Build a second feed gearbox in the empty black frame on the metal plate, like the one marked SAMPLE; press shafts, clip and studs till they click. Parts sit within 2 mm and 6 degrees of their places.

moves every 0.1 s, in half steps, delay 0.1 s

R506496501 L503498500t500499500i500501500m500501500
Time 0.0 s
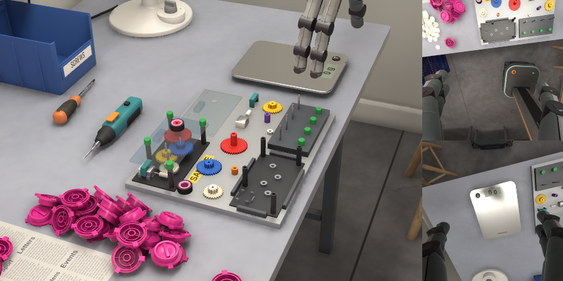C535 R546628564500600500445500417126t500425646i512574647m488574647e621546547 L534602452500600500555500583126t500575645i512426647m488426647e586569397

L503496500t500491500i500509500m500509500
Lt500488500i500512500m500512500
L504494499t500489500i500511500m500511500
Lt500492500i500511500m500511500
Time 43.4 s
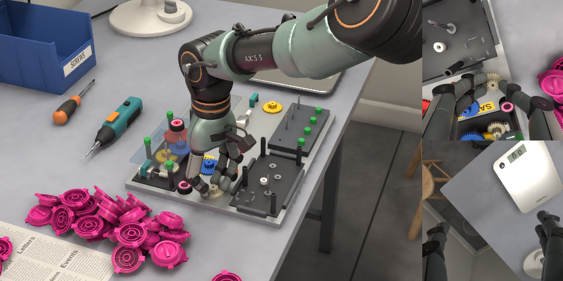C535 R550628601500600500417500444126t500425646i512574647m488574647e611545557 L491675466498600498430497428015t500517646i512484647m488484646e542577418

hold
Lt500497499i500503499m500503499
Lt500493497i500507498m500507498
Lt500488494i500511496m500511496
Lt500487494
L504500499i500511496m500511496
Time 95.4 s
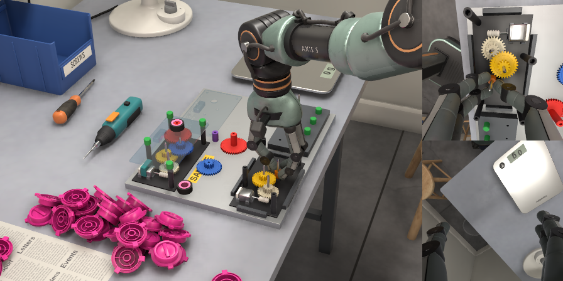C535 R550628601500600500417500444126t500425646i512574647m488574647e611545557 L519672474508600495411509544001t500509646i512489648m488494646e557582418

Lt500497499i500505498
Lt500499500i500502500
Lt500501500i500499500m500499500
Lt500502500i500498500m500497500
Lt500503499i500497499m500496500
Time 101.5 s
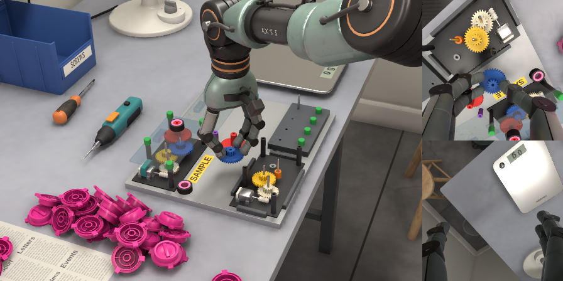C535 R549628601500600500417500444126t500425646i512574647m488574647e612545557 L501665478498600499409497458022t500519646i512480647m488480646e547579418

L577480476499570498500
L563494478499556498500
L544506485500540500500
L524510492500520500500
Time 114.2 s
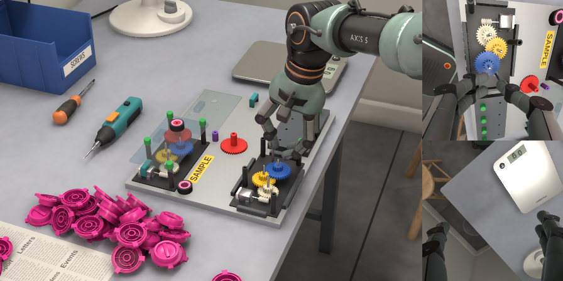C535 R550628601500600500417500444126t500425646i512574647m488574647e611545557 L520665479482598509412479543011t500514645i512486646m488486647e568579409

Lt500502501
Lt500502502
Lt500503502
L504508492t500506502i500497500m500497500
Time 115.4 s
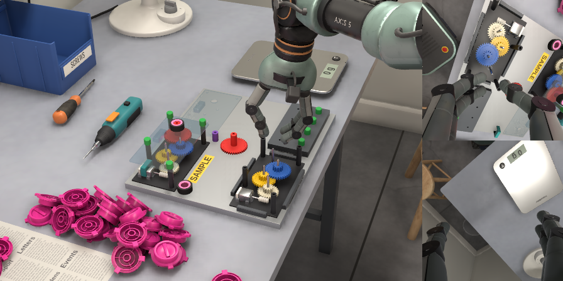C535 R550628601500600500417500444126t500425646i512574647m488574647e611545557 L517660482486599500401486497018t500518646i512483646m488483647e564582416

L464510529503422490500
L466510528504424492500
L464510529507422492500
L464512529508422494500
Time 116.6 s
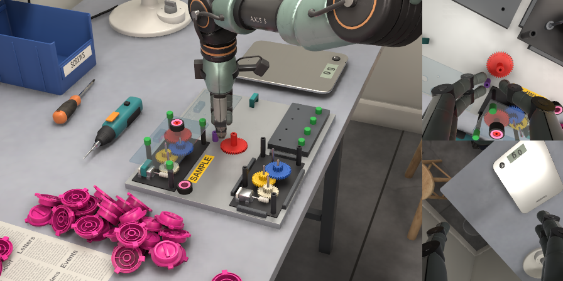C535 R549628601500600500417500444126t500425646i512574647m488574647e612545557 L494668500500600506501506400018t500518646i512483646m488483647e545585440

hold
hold
hold
L497510502
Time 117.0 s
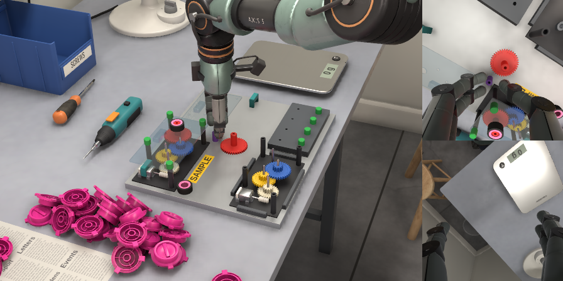C535 R549628601500600500417500444126t500425646i512574647m488574647e612545557 L493669501499600507507507400018t500518646i512483646m488483647e544585441

L489520506
L486522508
L488516507
L494508502
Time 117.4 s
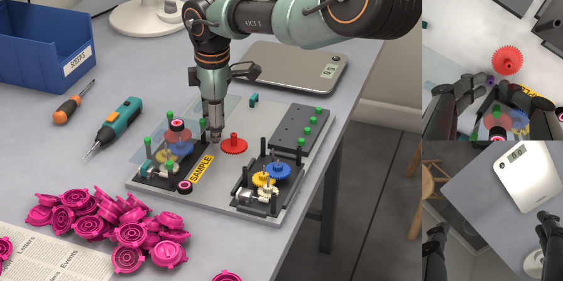C535 R549628601500600500417500444126t500425646i512574647m488574647e612545557 L491672502499600507507507400018t500518646i512483646m488483647e543584444

hold
L503498498
hold
Lt500495499i500504500m500504500
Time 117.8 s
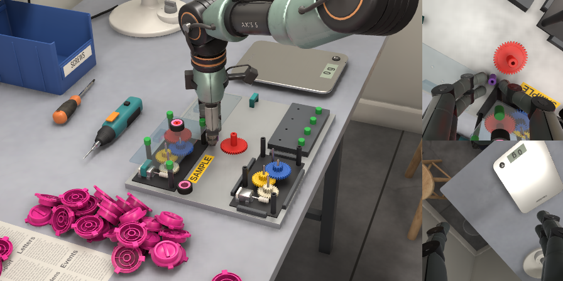C535 R549628601500600500417500444126t500425646i512574647m488574647e612545557 L490674502499600507507507400018t500518646i512483646m488483647e543584446

Lt500494499i500505500m500505500
Lt500494500m500505500
Lt500495500i500505500m500505500
Lt500495500i500505500m500505500
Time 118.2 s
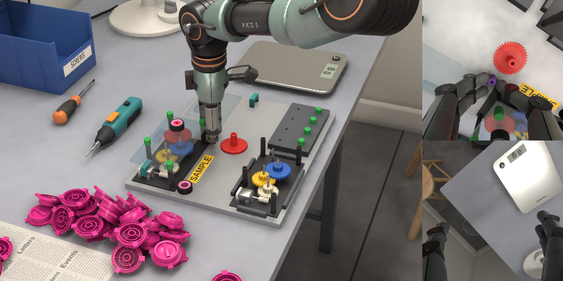C535 R549628601500600500417500444126t500425646i512574647m488574647e612545557 L490674502499600507507507400008t500513645i512487646m488487647e543584446

Lt500499500i500501500m500505500
Lm500506500
Lt500497499i500503499m500501499
Lt500495498i500505498m500501498
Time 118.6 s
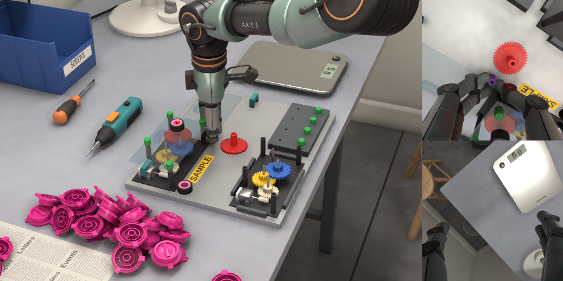C535 R549628601500600500417500444126t500425646i512574647m488574647e612545557 L490674502499600507507507400004t500511646i512488647m488493647e543584446

Lm500500499
L504494499
L512482496
L523466490
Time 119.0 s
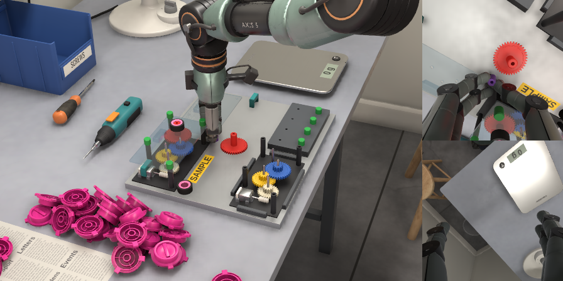C535 R549628601500600500417500444126t500425646i512574647m488574647e612545557 L490674502499600507507507400001t500510645i512488647m488494646e543584446

L538446481500506500500
L551438472500516500500
L559446461500534500500
L560462453500554500500
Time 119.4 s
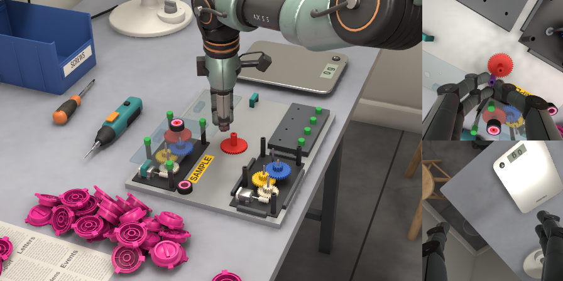C535 R549628601500600500417500444126t500425646i512574647m488574647e612545557 L497664499499600507502507400001t500510645i512488647m488494646e546584435

L553480451499564498500
L549490451499568498500
L544498455499566498500
L544500455500566500500
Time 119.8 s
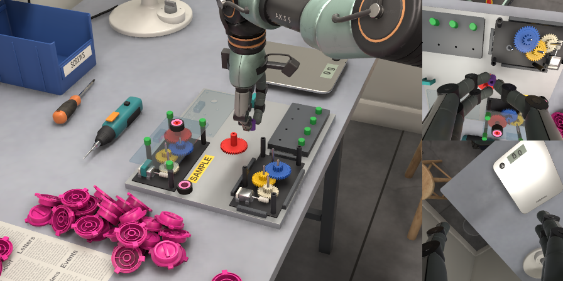C535 R550628601500600500417500444126t500425646i512574647m488574647e612545557 L508659489502600506461507408001t500510645i512488647m488494646e550581421

L535504464500554500500
L527508473500538500500
L515508486500522500500
L508504494
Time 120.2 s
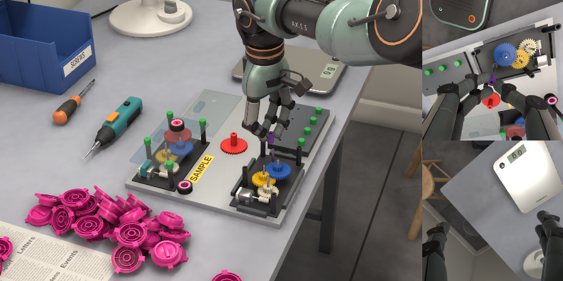C535 R550628601500600500417500444126t500425646i512574647m488574647e611545557 L515661482504600505430506429001t500510645i512488647m488494646e552579414

L502498499500502500500
hold
hold
hold
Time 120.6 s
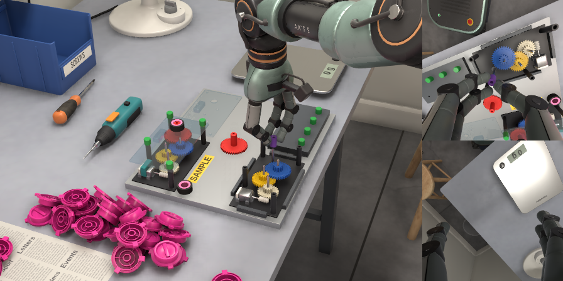C535 R550628601500600500417500444126t500425646i512574647m488574647e612545557 L515661481505600505427507432001t500510645i512488647m488494646e553578413

L502500499503500498500
L500502497506500495500
L500504497
L502506499
L503508500
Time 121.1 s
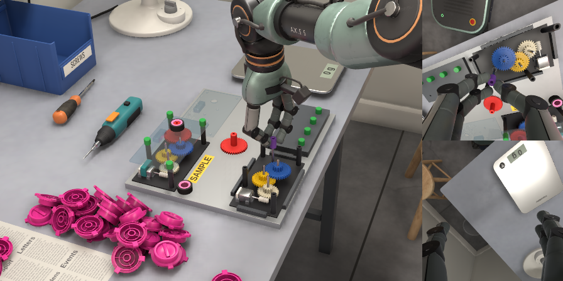C535 R550628601500600500417500444126t500425646i512574647m488574647e611545557 L515662481507599507427510433001t500510645i512488647m488494646e551577412

L503510500
L503516500
L502522499
L502526499
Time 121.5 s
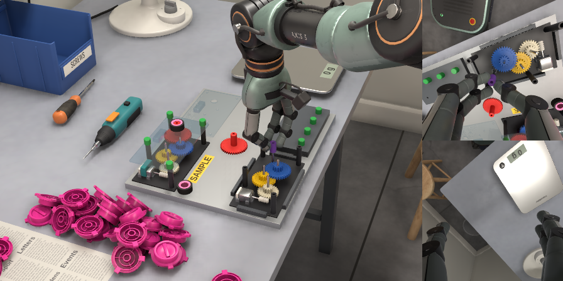C535 R550628601500600500417500444126t500425646i512574647m488574647e611545557 L515665481507599508427510433001t500510645i512488647m488494646e552579414

L502526499
L504524499
L504518499
L503508500
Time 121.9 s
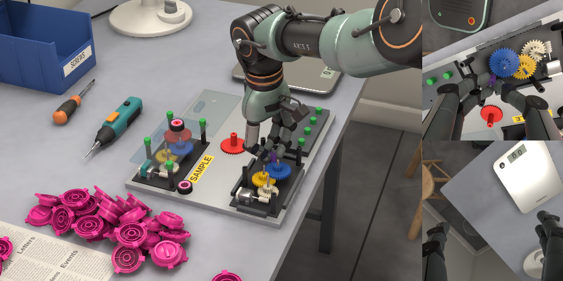C535 R550628601500600500417500444126t500425646i512574647m488574647e611545557 L515670481507599508427510433001t500510645i512488647m488494646e554580417

L502502499
hold
hold
Lt500498499i500504499
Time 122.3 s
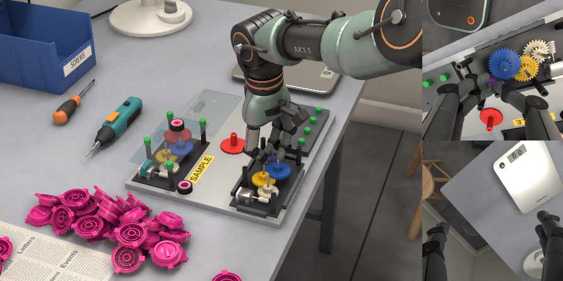C535 R550628601500600500417500444126t500425646i512574647m488574647e611545557 L515672481507599508427510433001t500510645i512488647m488494646e555581417

Lt500499500i500501500
Lt500501500i500499500m500499500
Lt500502500i500498500m500497500
Lt500504500i500497500m500496500
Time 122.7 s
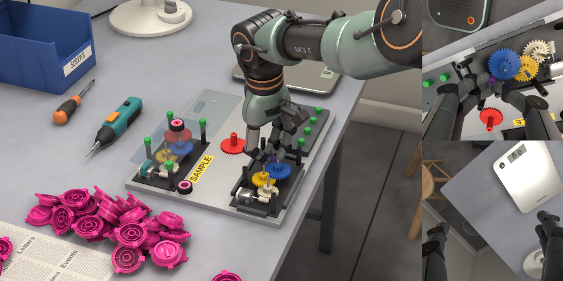C535 R550628601500600500417500444126t500425646i512574647m488574647e611545557 L515672481507599508427510433003t500511646i512487647m488493646e555581417

Lt500505500i500496500m500495500
Lt500512500i500489500m500487501
Lt500513500i500489499m500485501
hold
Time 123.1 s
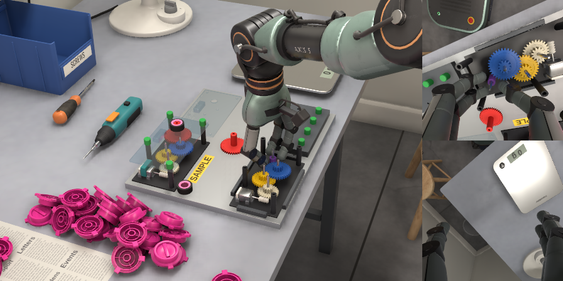C535 R550628601500600500417500444126t500425646i512574647m488574647e611545557 L515672481507599508427510433020t500519646i512480647m488485646e555581417

Lm500493500
hold
hold
L503494500
L503474500
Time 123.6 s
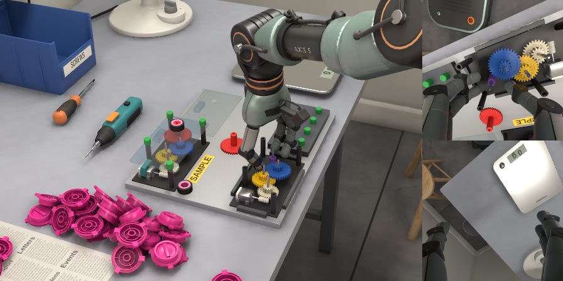C535 R550628601500600500417500444126t500425646i512574647m488574647e611545557 L515672481507599508427510433035t500526646i512474646m488475646e555581417

L501452502500496500500
L491438512500482503500
L480438523495462504500
L469466538492442503500
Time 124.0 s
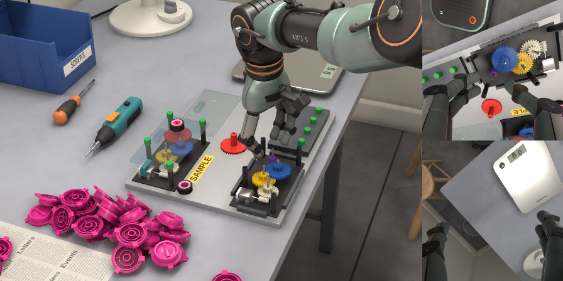C535 R550628601500600500417500444126t500425646i512574647m488574647e611545557 L515664482506600508430510429035t500527646i512474646m488475646e552579414

L460496550491430504500
L459520553491424504500
L460526550490426503500
L464526542491434502500
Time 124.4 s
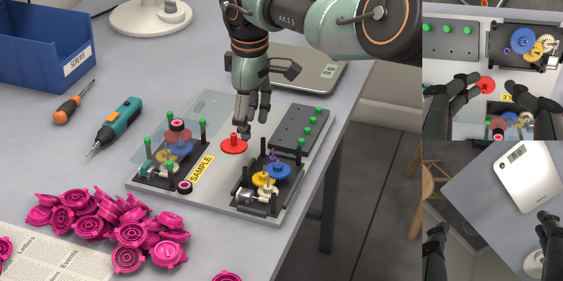C535 R550628601500600500417500444126t500425646i512574647m488574647e612545557 L507662491501600503469503405035t500527646i512474646m488475646e551583425

L472520533493450500500
L488510517496472501500
L496502505498488501500
L502498499
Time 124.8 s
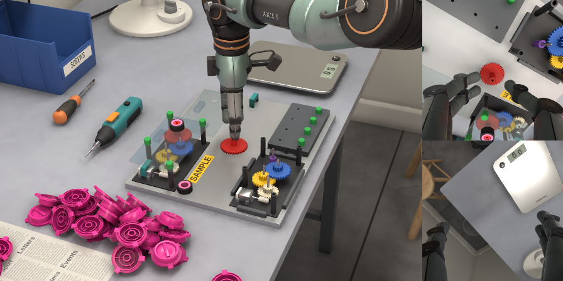C535 R549628601500600500417500444126t500425646i512574647m488574647e611545557 L500666498500600498505498400035t500527646i512474646m488475646e549586439

hold
hold
hold
L503510500
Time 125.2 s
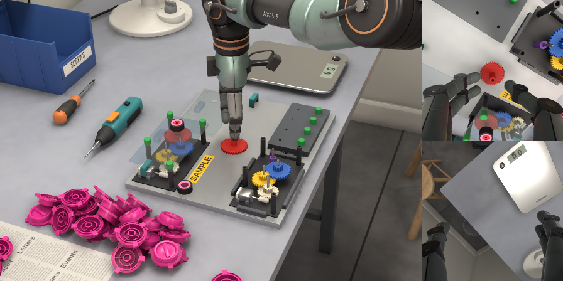C535 R550628601500600500417500444126t500425646i512574647m488574647e612545557 L500666498500600498507498400035t500527646i512474646m488475646e549586439

L503522500
L504530499
L502530499
L502528499
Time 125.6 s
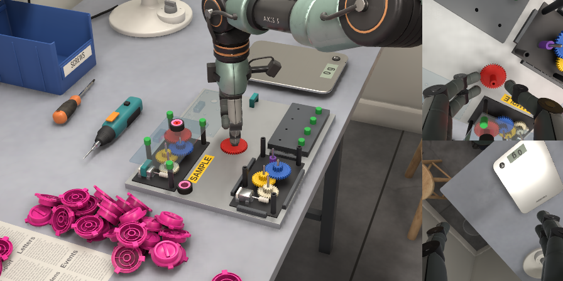C535 R549628601500600500417500444126t500425646i512574647m488574647e611545557 L500670498500600498507498400035t500527646i512474646m488475646e549586441

L503520500
L503508500
hold
hold
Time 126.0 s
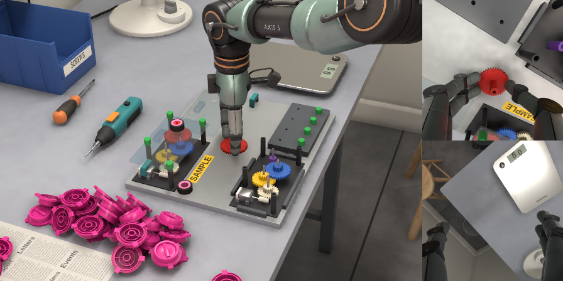C535 R549628601500600500417500444126t500425646i512574647m488574647e611545557 L500675498500600498507498400035t500527646i512474646m488475646e549586443

Lt500495500i500504500m500504500
hold
Lt500495500i500505500m500504500
Lt500494500i500499500m500499500
Lt500494499i500499500m500499500
Lt500493499
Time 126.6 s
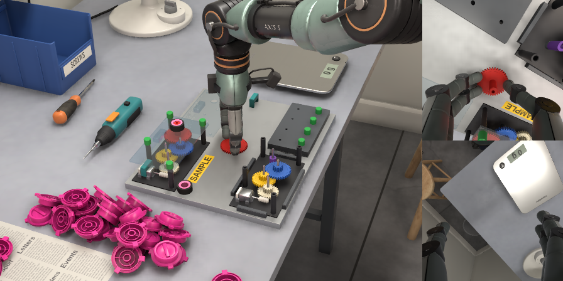C535 R550628601500600500417500444126t500425646i512574647m488574647e611545557 L500675498500600498507498400030t500523646i512476647m488476647e549586443

Lt500493499
hold
Lt500497499i500503499m500503499
Lt500492497i500507498m500507498
Lt500488495i500510497m500511497
Lt500487495i500510497
hold
L503500500
L503488500
L503468500
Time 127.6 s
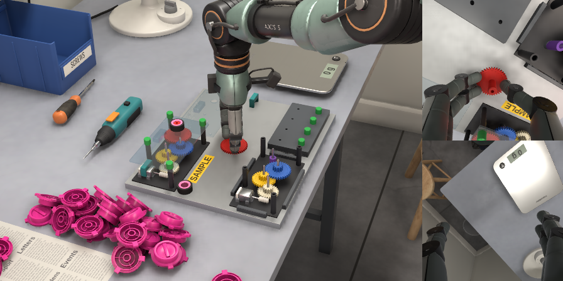C535 R550628601500600500417500444126t500425646i512574647m488574647e611545557 L500675497500600497507497400026t500519646i512476646m488476646e549586443

L510448493500486500500
L520438480500462500500
L531446467500444500500
L537464463500434500500
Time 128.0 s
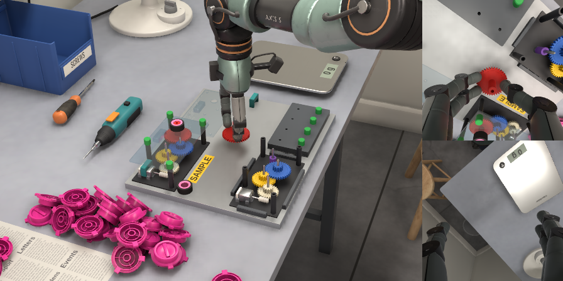C535 R549628601500600500417500444126t500425646i512574647m488574647e611545557 L502666496500600498518498402026t500519646i512476646m488476646e550586437

L537482463500428500500
L537490463500426500500
L537494463500428500500
L537496460500426500500
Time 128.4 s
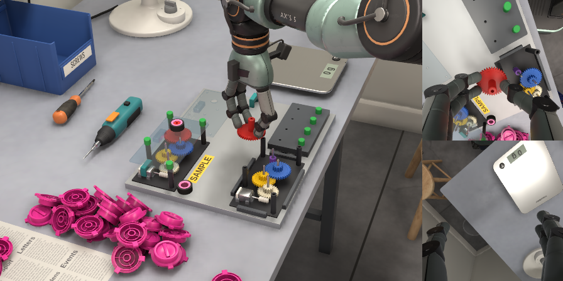C535 R550628601500600500417500444126t500425646i512574647m488574647e611545557 L509661488501600498562498422026t500519646i512476646m488476646e552584426

L534500465502434499500
L529504471502446499500
L520506480500464500500
L510504493500484500500
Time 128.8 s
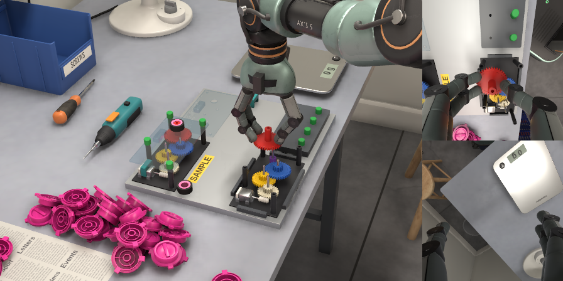C535 R550628601500600500417500444126t500425646i512574647m488574647e611545557 L515662481502600499591498458026t500519646i512476646m488476646e555581417

L504500499500494500500
hold
hold
hold
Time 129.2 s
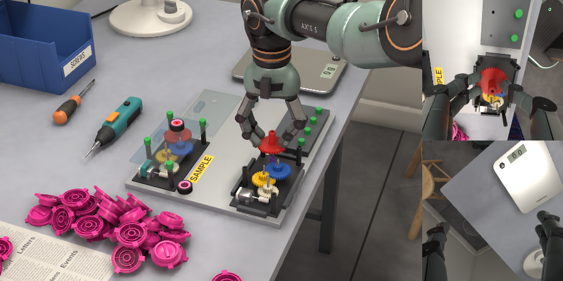C535 R550628601500600500417500444126t500425646i512574647m488574647e612545557 L516662480502600499594498466026t500519646i512476646m488476646e556580416

L505498496
hold
L505500496
hold
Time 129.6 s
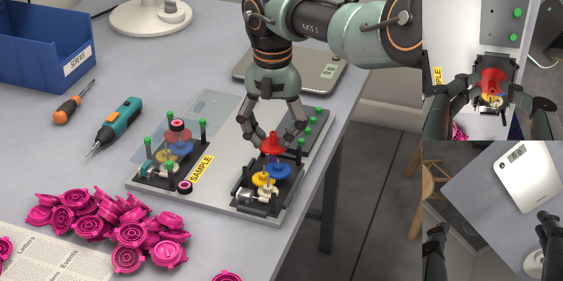C535 R550628601500600500417500444126t500425646i512574647m488574647e611545557 L517662480502600499594498466026t500519646i512476646m488476646e556580416

L504502499
L503506500
L503512500
L502516499
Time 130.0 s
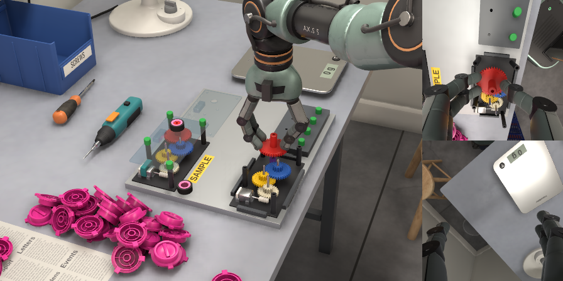C535 R550628601500600500417500444126t500425646i512574647m488574647e611545557 L517664480502600499594498466026t500519646i512476646m488476646e556581416

L503518500
L503518500
L503512500
hold
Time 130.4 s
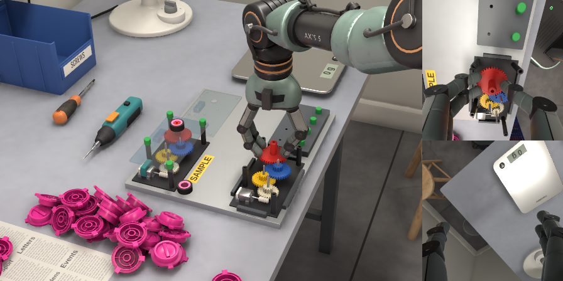C535 R550628601500600500417500444126t500425646i512574647m488574647e611545557 L517668480502600499594498466026t500519646i512476646m488476646e558582418

hold
hold
Lt500488496i500509498m500510498
Lt500495498i500506499m500506499
Lt500503500i500502500m500502500
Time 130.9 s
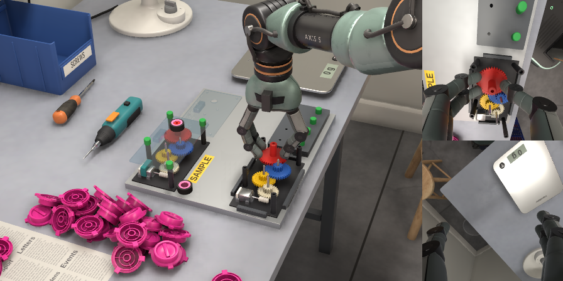C535 R550628601500600500417500444126t500425646i512574647m488574647e611545557 L517668480502600499594498465026t500519646i512476646m488476647e558582418

Lt500505500i500501500m500501500
Lt500505500
L502498499
L501486502
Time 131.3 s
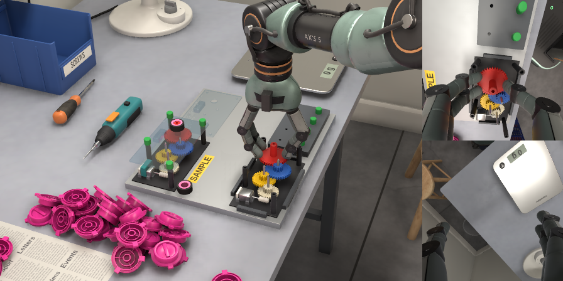C535 R550628601500600500417500444126t500425646i512574647m488574647e611545557 L517668480502600499594498465030t500524646i512477647m488477647e558582418

L500466507
L498460531500502500500
L496472568501502502500
L492490600502502503500
